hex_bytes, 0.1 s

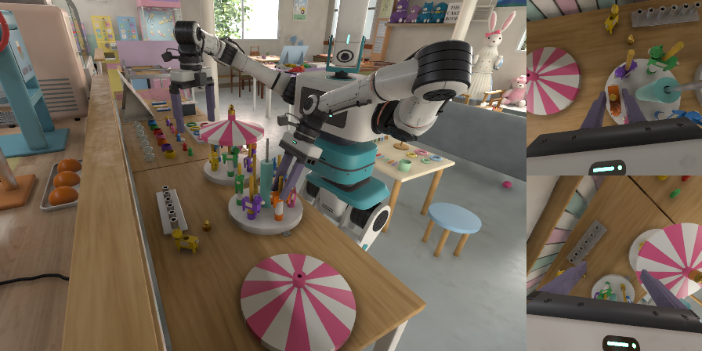R -210 279 855, 0 100 0, 52 0 85, 128. L 58 423 674, -36 91 -19, -47 0 88, 38. Base. Camera 549, 1 48 88, 100 -2 0

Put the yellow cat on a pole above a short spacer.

80080080080080080000086680371B800800800B34800800800
